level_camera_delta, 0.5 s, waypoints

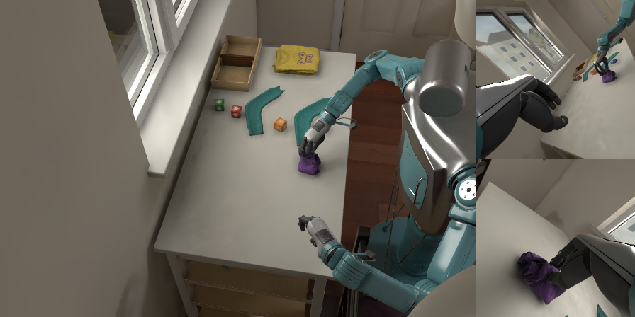R 176 1373 1151, -26 94 -20, -74 -33 -59, 4, tips 10 30 124, 21 47 125, 4 50 127. L 133 1190 710, -23 87 44, 40 50 -77, 27, tips 15 -26 124, 21 -67 125, 4 -68 125. Base. Camera 1423, -4 77 64, 100 6 0

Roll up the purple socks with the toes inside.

R504512508497505503496t510543479i496473484m502482489 L499500500500500500501t500500500i500500500m500501500 B501500500
